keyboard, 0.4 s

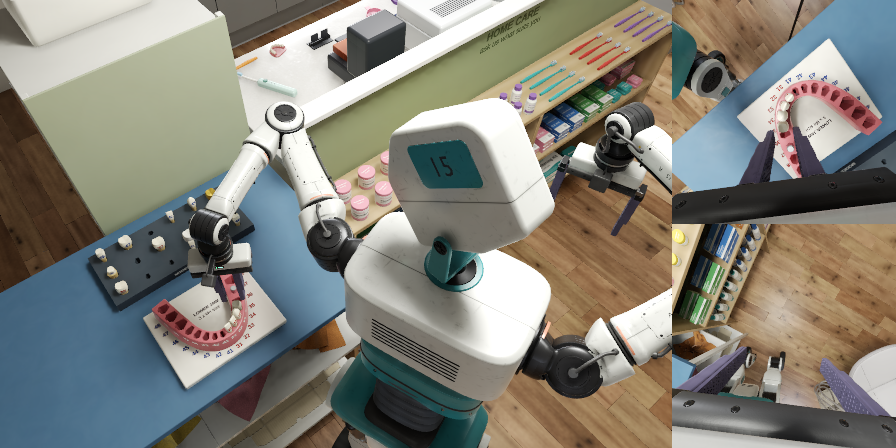R 490 942 735, 0 100 0, 84 0 -54, 128. L -282 1118 662, 0 100 0, -99 0 -11, 32. Base. Camera 1235, -3 79 61, 100 4 0

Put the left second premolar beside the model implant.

L> a23 w62 e10 z7
